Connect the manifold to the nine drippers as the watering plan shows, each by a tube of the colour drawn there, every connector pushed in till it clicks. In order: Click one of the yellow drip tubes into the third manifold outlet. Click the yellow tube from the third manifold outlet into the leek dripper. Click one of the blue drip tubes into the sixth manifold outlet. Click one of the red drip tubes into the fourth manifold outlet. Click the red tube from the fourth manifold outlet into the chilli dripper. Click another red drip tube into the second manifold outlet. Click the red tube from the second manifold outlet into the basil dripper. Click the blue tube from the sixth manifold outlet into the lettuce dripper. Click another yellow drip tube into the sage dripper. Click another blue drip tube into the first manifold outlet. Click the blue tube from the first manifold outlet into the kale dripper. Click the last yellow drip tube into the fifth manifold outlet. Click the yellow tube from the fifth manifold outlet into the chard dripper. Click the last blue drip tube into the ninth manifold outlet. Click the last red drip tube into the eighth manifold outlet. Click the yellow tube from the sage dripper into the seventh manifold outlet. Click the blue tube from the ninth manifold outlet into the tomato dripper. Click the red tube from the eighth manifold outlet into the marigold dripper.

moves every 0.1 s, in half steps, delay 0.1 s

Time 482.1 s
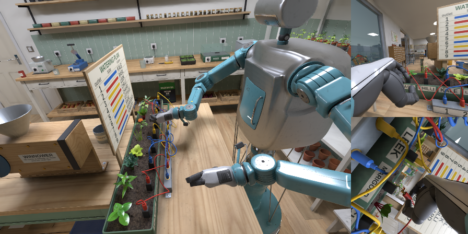C533 R459625451432518571427497432000t518536605i518557608m506545563e538598497 L506621340435565541574541553012t517472606i517434608m506456574e614582296

hold
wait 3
R498500502
hold
hold
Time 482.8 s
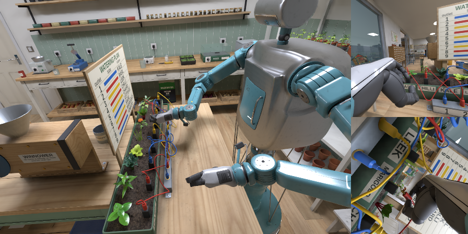C533 R459625451432518571427497431000t518536605i518557608m506545563e538598497 L506621340435565541574541553012t517472606i517434608m506456574e614582296

hold
R502500498510500508500
R502500498519500517500
R502502498523500521500
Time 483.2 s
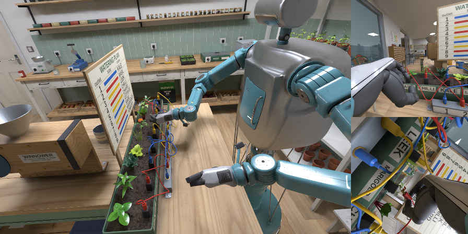C533 R459625451432512572427497431000t518536605i518557608m506545563e538598497 L506621340435565541574541553012t517472606i517434608m506456574e614582296

R502500500523500521500
R502500500523500521500
R502498500523500519500
R500498498516500513500
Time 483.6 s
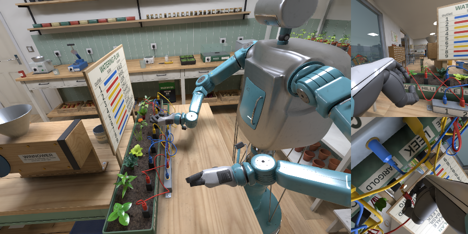C533 R460624451432489572428498431000t518536605i518557608m506545563e539600493 L506621340435565541574541553012t517472606i517434608m506456574e614582296

R500500500
hold
hold
hold
R500504500502500504500
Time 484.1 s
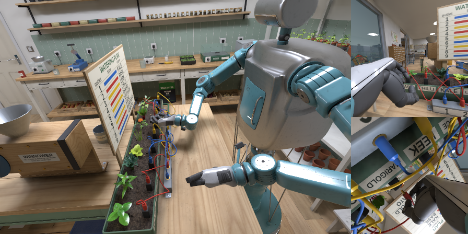C533 R460624451432483572428499431000t518536605i518557608m506545563e539601492 L506621340435565541574541553012t517472606i517434608m506456574e614582296

R498510498502500506500
R498512498502500504500
R500510500
R500510502
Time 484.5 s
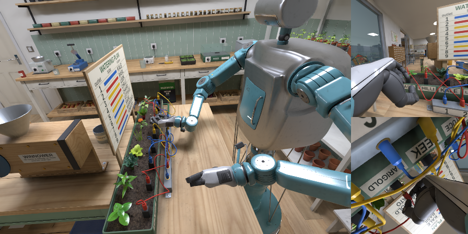C533 R459625451433481571428497431000t518536605i518557608m506545563e539602490 L506621340435565541574541553012t517472606i517434608m506456574e614582296

R500510500
R500512500
R500516500
R500518500500500498500
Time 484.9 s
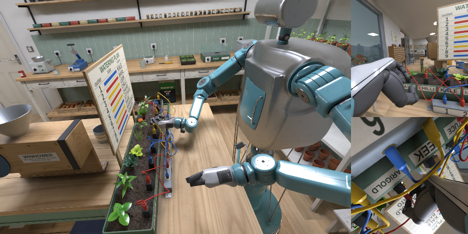C533 R459627451433480571428497431000t517536605i518557608m506545563e540602489 L506621340435565541574541553012t517472606i517434608m506456574e614582296

R502520502502500496500t505522487i506476481
hold
hold
R500508502500500498500
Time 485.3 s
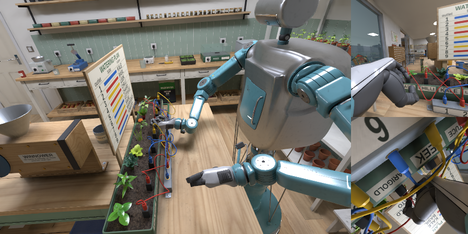C533 R459628451433480571428498431000t516536605i518557608m506545563e540603489 L506621340435565541574541553012t517472606i517434608m506456574e614582296

R500502502500500500500
R502500502
hold
hold
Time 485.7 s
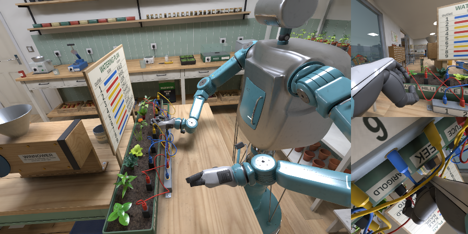C533 R459628451433481571428498431000t517536605i518557608m506545563e540603489 L506621340435565541574541553012t517472606i517434608m506456574e614582296

Rt503517491i504481486
Rt501506497i502492496
Rt500499500i499500500
Rt500499500i499501500
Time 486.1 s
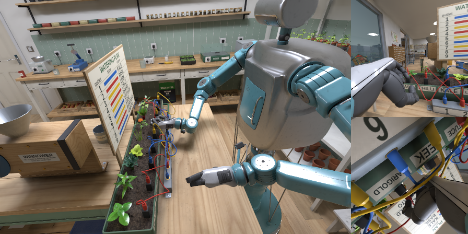C533 R459628451433480571428498431002t517535606i519558608m506545563e540603489 L506621340435565541574541553012t517472606i517434608m506456574e614582296

Rt500498500i499501499
Ri500501499
R500500500498500498500t500498499i500501499
R500494498490500490500t500495501i499505499m500499504
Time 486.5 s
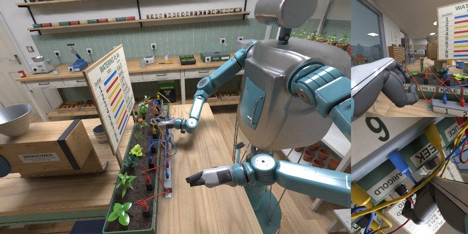C533 R460628451433480571428498431005t517533606i518560608m506545563e540603489 L506621340435565541574541553012t517472606i517434608m506456574e614582296

R500488496483500481500t500496500m500499506
R500484496477500475500t500499501m500500506e487482524
R500484496479500475500i500501500m500500506
R500490496487500486500i500499500m500499505
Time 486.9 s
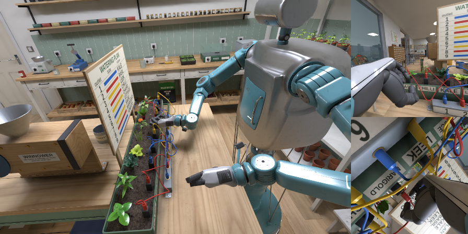C533 R460627450431497572428499431011t517529606i518565607m506544568e539601493 L506621340435565541574541553012t517472606i517434608m506456574e614582296

R500496498m500499504
hold
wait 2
R500502502t500502500i500498500
Rt500502499i500498499
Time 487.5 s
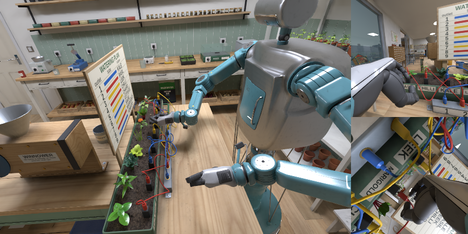C533 R460626450431506572427499431009t517530607i518564607m506543574e538600494 L506621340435565541574541553012t517472606i517434608m506456574e614582296

Rt501508497i501493497m500500498
R500500502t500504500i500496500m500500501
Rt500502501i500497502m500500501
Rt500495501i500497502
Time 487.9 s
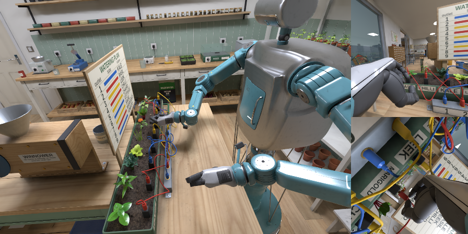C533 R460626450431505572427499431001t518535605i518559606m506543573e538600495 L506621340435565541574541553012t517472606i517434608m506456574e614582296

Ri500496500
Ri501495500
Ri501495500
Rt500501500i500499499
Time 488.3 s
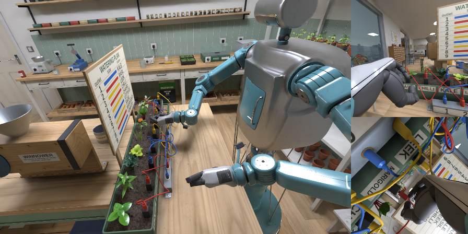C533 R460626450431505572427499431004t517531606i519556608m506543574e538600495 L506621340435565541574541553012t517472606i517434608m506456574e614582296

Rt501508497i501494495m500500498
Rt501514494i502489492m500500497
Rt502516492i503486490m500500497
Ri503485490m500500497
